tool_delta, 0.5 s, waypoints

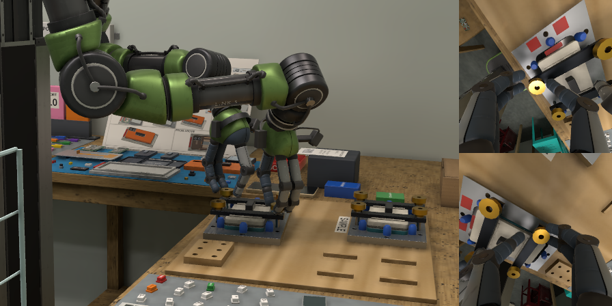R 94 345 1291, 0 100 0, 44 0 -90, 34, tips 0 -26 145, 12 25 146, -12 25 146. L 7 345 1393, 0 100 0, 67 0 -74, 34, tips 0 26 145, 12 -24 146, -12 -25 146. Base. Camera 411, 1 20 98, 100 -3 0

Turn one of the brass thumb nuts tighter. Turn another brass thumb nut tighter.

R498506501500499478488t500507498i500495499m500493499 L493505501500500498487t500493498i500504499m500504499 B500500500
